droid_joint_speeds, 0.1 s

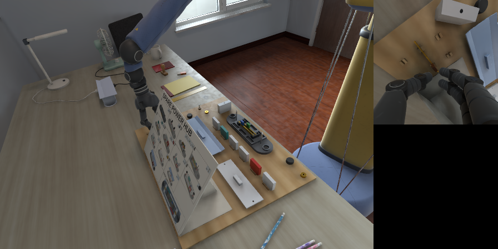R joints 75 40 -111 44 -56 30 -26, 899 -521 68, 0 32 -95, -61 75 25, 14, tips 0 -19 176, 15 17 178, -15 17 178. Torso joints 901. Camera 1191 188 707, -41 -64 -65, -77 62 -13

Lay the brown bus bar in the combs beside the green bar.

[-0.09, -0.08, -0.02, -0.16, 0.06, 0.06, -0.03, 0.91, 0.000, 0.000, 0.000, 0.000, 0.000, 0.000, 0.000, 0.000, 0.000, 0.001]
